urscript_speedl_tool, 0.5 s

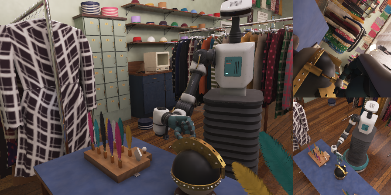R 133 319 709, -13 9 -99, 99 -2 -14, 7, tips 15 32 124, 15 63 125, 7 45 62, -10 43 56, -22 42 51. Base. Camera 506, -1 21 98, 100 5 0

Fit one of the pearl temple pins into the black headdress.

speedl(in_tool([0.013, -0.001, 0.002, 0.00, 0.00, 0.01]), a=5)
rq_move(255)
set_thumb([0.000, 0.000, 0.000])
set_index([0.000, 0.000, 0.000])
set_middle([0.000, 0.000, 0.000])
set_ring([0.000, 0.000, 0.000])
set_little([0.000, 0.000, 0.000])
set_base([0.000, 0.000, 0.000])
